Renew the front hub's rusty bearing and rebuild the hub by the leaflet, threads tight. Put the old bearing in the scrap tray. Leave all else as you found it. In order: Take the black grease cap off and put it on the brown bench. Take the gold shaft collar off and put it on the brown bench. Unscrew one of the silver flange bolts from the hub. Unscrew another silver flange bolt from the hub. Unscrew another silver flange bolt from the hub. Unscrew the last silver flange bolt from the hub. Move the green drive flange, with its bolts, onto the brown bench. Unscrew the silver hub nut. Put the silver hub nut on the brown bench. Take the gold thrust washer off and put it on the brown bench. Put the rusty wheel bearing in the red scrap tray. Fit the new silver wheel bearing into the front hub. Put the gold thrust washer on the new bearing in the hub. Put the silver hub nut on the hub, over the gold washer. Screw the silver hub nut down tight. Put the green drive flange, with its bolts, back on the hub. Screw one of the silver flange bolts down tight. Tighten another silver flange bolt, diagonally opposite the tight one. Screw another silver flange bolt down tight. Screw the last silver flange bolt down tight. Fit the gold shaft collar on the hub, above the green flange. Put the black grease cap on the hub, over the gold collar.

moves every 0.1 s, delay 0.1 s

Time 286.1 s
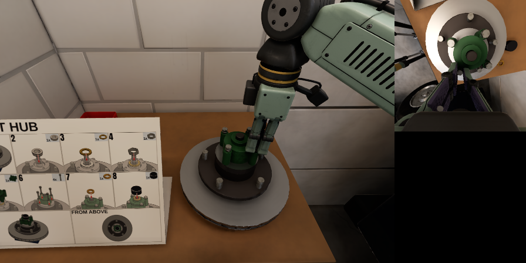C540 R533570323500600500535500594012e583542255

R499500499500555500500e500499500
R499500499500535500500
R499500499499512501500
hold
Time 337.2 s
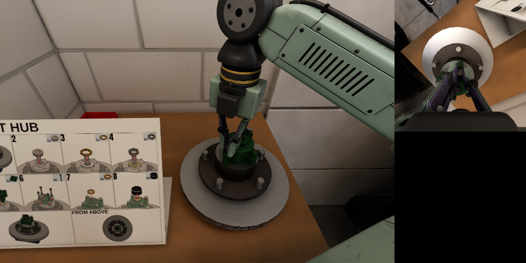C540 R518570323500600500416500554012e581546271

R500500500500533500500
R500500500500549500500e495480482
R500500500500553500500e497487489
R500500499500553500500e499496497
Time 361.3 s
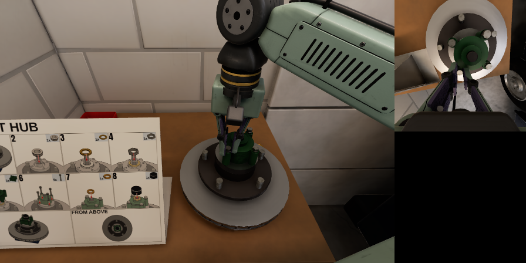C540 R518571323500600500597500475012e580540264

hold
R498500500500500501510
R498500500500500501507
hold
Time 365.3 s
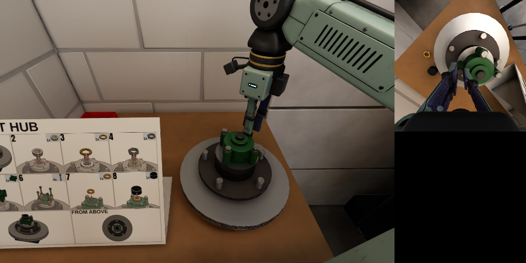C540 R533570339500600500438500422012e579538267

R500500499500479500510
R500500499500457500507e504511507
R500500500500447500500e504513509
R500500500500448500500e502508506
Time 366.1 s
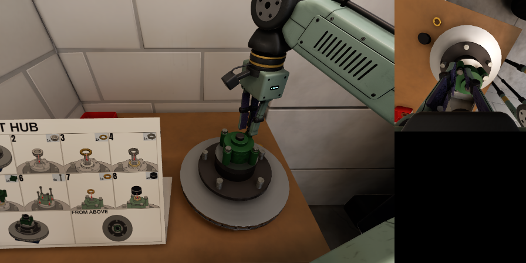C540 R533570339500600500537500407016e581544270

R500500500500514500500
R500500500500541500500
R500500500500555500500e495486491
R500500500500558500500e497491494
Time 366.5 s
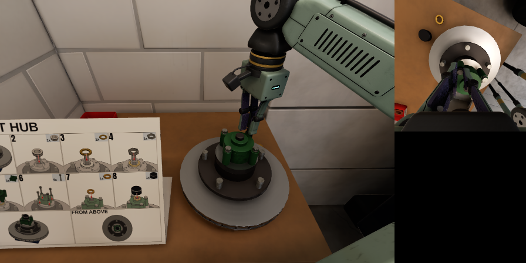C540 R533570339500600500527500404012e580541268

R500500500500558500500e498495497
R500500500500554500500e500499500
R500500500500536500500
Re501502501
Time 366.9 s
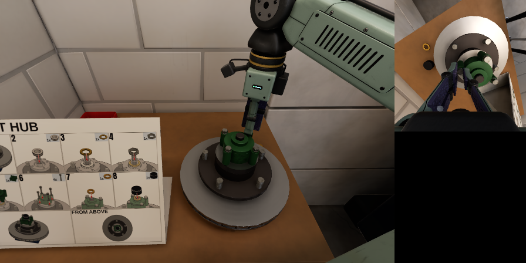C540 R533570339500600500447500415012e579539267

hold
hold
R500500499500479500510
R500500500500458500507e503509506
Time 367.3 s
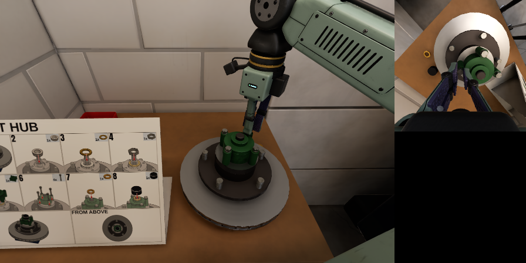C540 R533570339500600500438500422012e579539267

R500500500500448500500e503510507
R500500500500448500500e503512509
R500500500500448500500e502508506
R500500500500448500500e499498500
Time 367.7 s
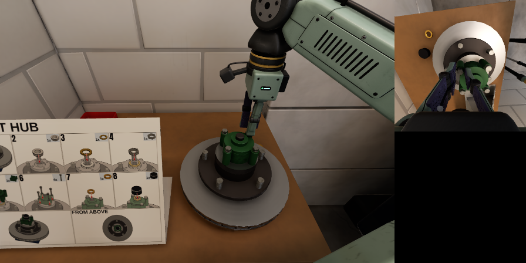C540 R533570339500600500499500400019e581544270

R500500499500448499500e499498500
R500500500500451499488e500500500
R500500501500463500500e500502502
R500500500500482500500
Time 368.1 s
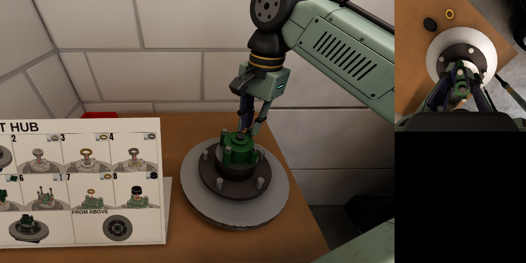C540 R533570339500600500568500427019e581544270

R500500500500513500500
R499500501500540500500
R499500500500553500500e495483489
R499500501500556500500e497489493
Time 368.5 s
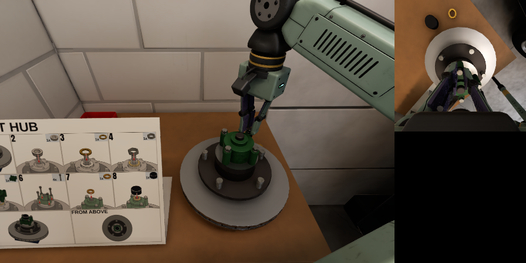C540 R533570339500600500560500420012e580542269

R499500501500556500500e499496497
R500500501500557500500e500500499
R500500501501556500500e500501500
R500500501501552500500e500500499
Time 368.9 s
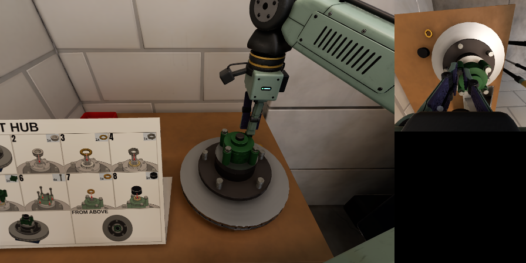C540 R533570339500600499483499401012e579539267

R500500501501534500500
R500500501500513500500
hold
hold
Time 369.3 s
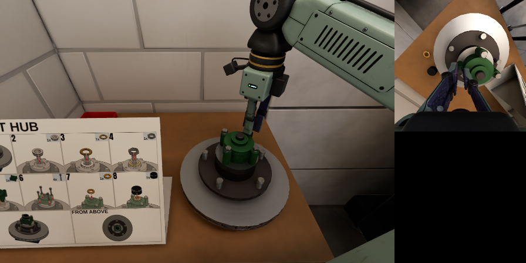C540 R533570339500600500438500422012e579538267

R500500500501478500510
R500500500501457500507e506515509
R500500501500447500500e504512509
R500500500500446500500e501506506
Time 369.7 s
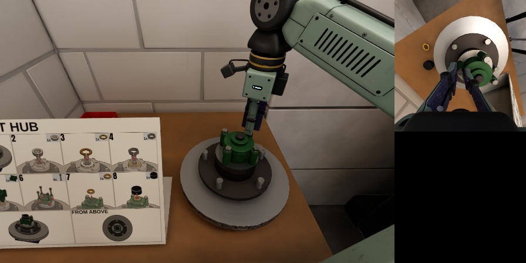C540 R533570339500600500464500407018e580542268

R500500500500447500500e501507505
R501500500500447500500e500502502
R500500500500446500500e499498499
R500500500500449500488e500500501
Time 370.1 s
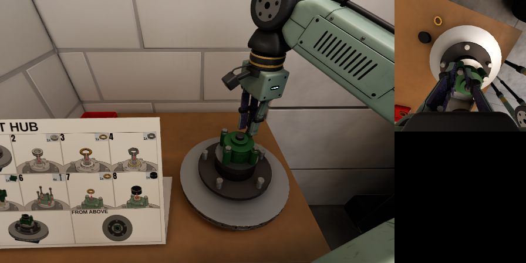C540 R533570339500600500540500409019e581544270

R500500500500463500500
R500500500500482500500e499498499
R500500500500513500500
R499500500500541499500
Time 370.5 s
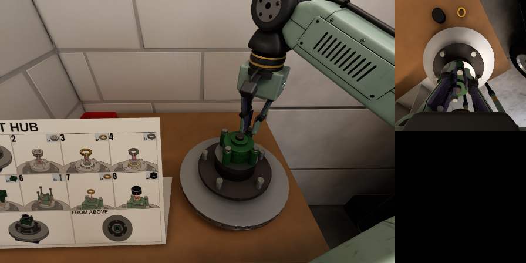C540 R533570339499600500582500442013e581545270

R500500500500554500500e496486492
R500500500500557500500e499495497
R500500500500558500500e500499500
R500500500500558500500e499499500
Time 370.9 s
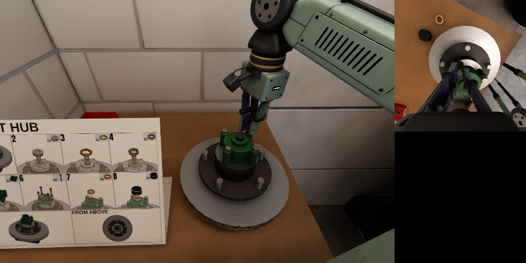C540 R533570339500600500527500404011e579539267

R500500500500558500500e500500499
R500500500500554500500e499499499
R500500500500534500500
hold
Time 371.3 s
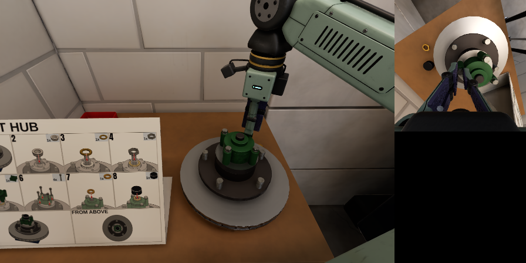C540 R533570339500600500447500415011e579538267

R500500500500502500500
hold
hold
R500500500500478500510
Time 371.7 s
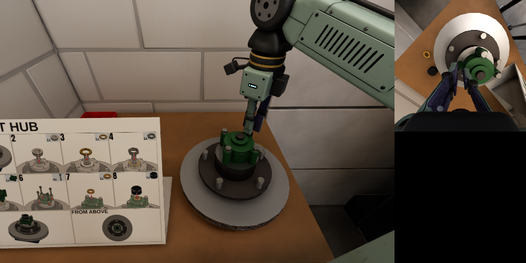C540 R533570339500600500437500422011e578538266

R500500500500456500508e507519513
R500500500500447500500e504513509
R499500500500446500500e502508506
R500500500500446500500e501505504
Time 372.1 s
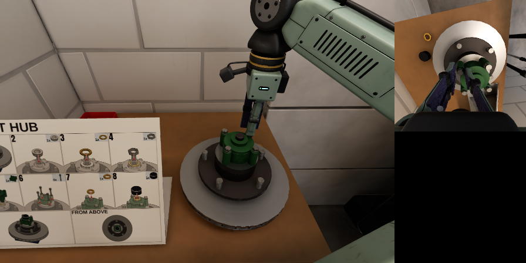C540 R533570339500600500492500400019e580543269

R500500501500446500500e500500500
R500500500500446500500e500500500
R500500500500448500487e500500500
R500500500500462500500
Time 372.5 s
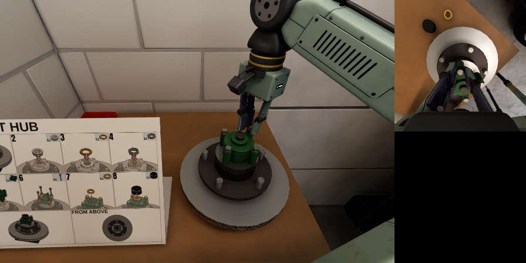C540 R533570339500600500565500424019e580544270

R500500500500482500500
R500500500500513500500e498492494
R499500501500541500500
R499500500500556500500e495484490
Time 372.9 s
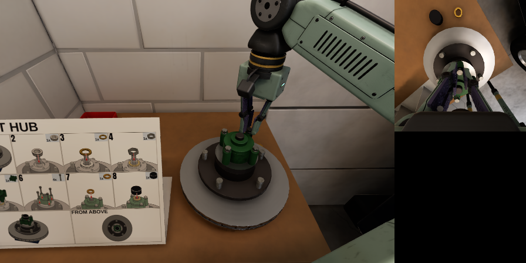C540 R533570339500600500571500430012e580544270

R499500501500558500500e499495497
R500500501500558500500e498495497
R500500501500558500500e498495496
R500500501500557500500e499497498
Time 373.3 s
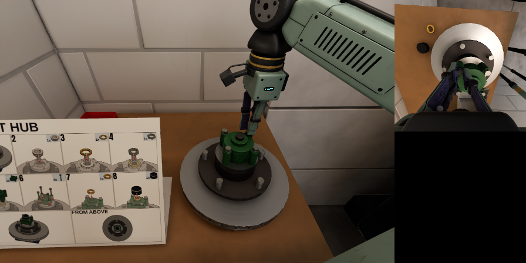C540 R533570339500600500495500400012e579539267

R500500501500553500500e500499499
R500500500501535500500
R500500500500513500500
hold
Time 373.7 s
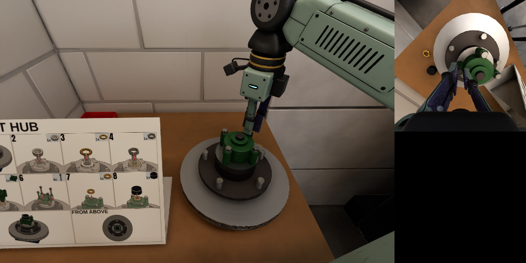C540 R533570339500600500438500421012e579538266

hold
R500500500500478500510
R500500500500456500507
R500500501500447500500e505515510
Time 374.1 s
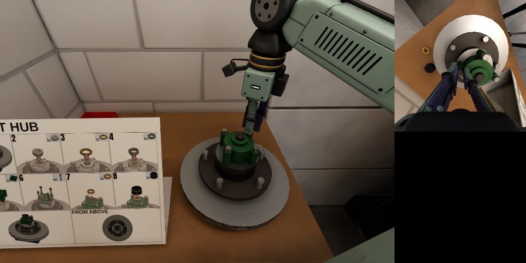C540 R533570339500600500456500410014e579539267

R500500500500447500500e502506504
R500500500500447500500e501502501
R500500500500446500500e500501501
R500500500500445500500e500501500
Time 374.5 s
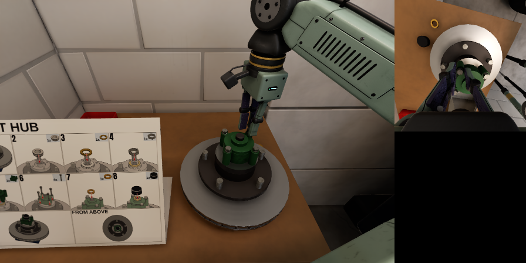C540 R533570339500600500531500405019e581544270

R500500500500449500488e500499499
R500500500500462500500
R500500500500482500500
R500500500500513500500e498492494
